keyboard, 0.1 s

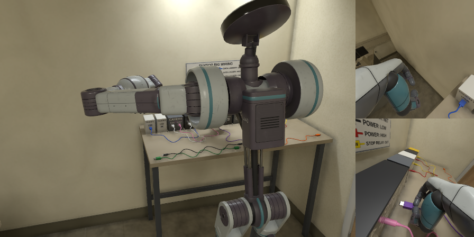R 283 777 1884, 0 97 24, 99 -3 13, 0, tips 24 46 133, 28 66 136, 9 54 85. L -262 600 1659, 1 97 26, 100 1 -5, 4, tips 24 -41 133, 27 -76 136, 8 -54 93. Base. Camera 817, -1 36 93, 100 2 0

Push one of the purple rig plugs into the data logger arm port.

R> a1 w4
